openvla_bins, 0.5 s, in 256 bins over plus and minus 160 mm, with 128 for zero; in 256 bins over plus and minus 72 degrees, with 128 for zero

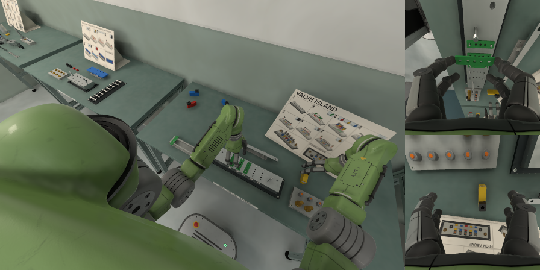R 535 189 673, 0 57 82, -86 -42 30, 126, tips 18 -74 147, 18 74 147, -18 74 147, -18 -74 147. L 167 107 708, 25 69 68, 52 -69 51, 68, tips 18 45 147, 18 -38 147, -18 -34 147, -18 36 146. Base. Camera 762, 0 -57 -82

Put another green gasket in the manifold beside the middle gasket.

128 128 128 128 128 128 255 128 128 128 128 128 128 128 128 128 128 128 128 201 175 134 128 128 128 107 128 128 128 128 128 128 128 128 128 128 128 128 128 128 128
